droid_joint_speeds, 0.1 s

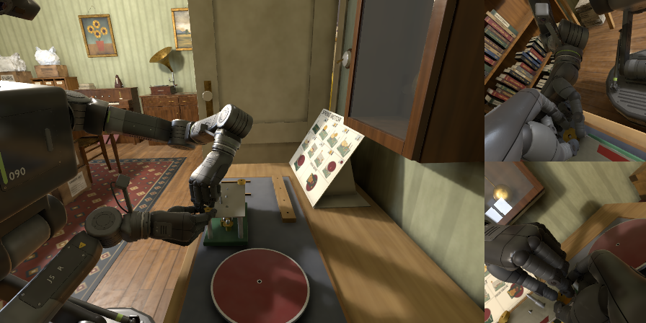R joints 22 19 -58 122 -40 -57 141, 455 47 109, 57 80 -19, 81 -58 0, 7, tips 14 33 123, 16 66 125, 6 44 63, -10 41 57, -22 41 52. L joints 75 23 -59 85 102 -96 -69, 457 47 122, 0 -1 -100, 61 79 0, 7, tips 17 -32 124, 15 -65 126, 6 -44 74, -10 -40 66, -21 -39 60. Torso joints 201. Base. Camera 563 -472 431, -3 94 -35, 100 2 -3

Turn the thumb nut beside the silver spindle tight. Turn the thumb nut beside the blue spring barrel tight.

[-0.18, -0.39, -0.02, -0.11, -0.52, -0.41, 0.01, 1.00, 0.000, 0.000, 0.000, 0.000, 0.000, 0.000, 0.000, 0.000, 0.000, 0.000, 0.000, 0.000, 0.000, 0.000, 0.000, 0.07, -0.19, -0.05, -0.24, 0.09, -0.34, -0.62, 1.00, 0.000, 0.000, 0.000, 0.010, 0.009, 0.000, 0.000, 0.000, 0.000, 0.000, 0.000, 0.000, 0.000, 0.000, 0.000, 0.000, 0.000, 0.000, 0.00]
